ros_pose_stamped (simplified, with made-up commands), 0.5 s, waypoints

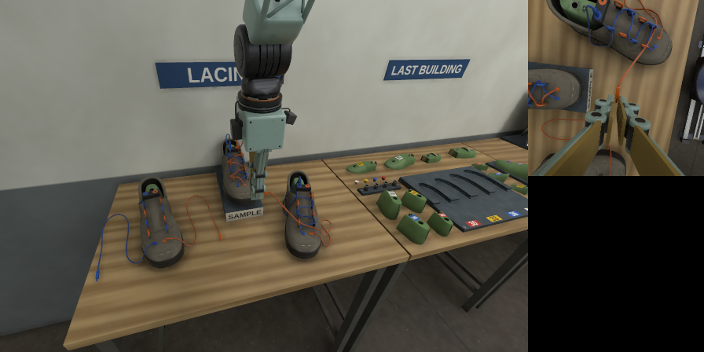R 795 39 189, 8 -1 -100, -100 3 -8, 5. Camera 305 176 585, 79 -25 -56, -28 -96 3
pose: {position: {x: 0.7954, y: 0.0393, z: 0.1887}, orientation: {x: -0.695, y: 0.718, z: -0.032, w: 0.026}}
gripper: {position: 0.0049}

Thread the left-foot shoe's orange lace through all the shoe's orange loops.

pose: {position: {x: 0.8410, y: 0.1232, z: 0.3355}, orientation: {x: -0.828, y: 0.560, z: -0.011, w: 0.017}}
gripper: {position: 0.0000}
